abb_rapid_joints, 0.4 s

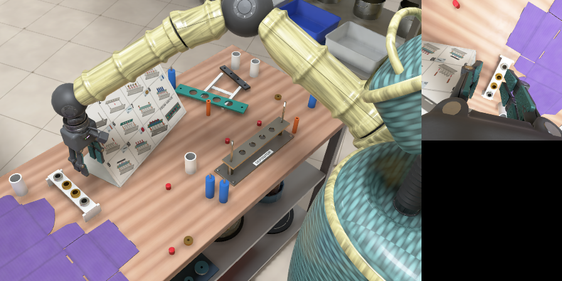R joints 120 -5 44 76 -42 -60 46, 804 174 190, 0 -1 -100, -13 99 -1, 48. Torso joints 659. Base. Camera 20 527 1106, 46 -52 -72, -73 -68 2
MoveAbsJ [119.7,-4.5,44.5,75.7,-42.4,-60.1,46.5], vmax, fine, tool0;
g_MoveTo 47.6;
Set_torso [659.3];
Set_base [0.0,0.0,0.0];

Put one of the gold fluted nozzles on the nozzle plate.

MoveAbsJ [111.7,-11.1,41.8,62.8,-41.2,-60.4,52.0], vmax, fine, tool0;
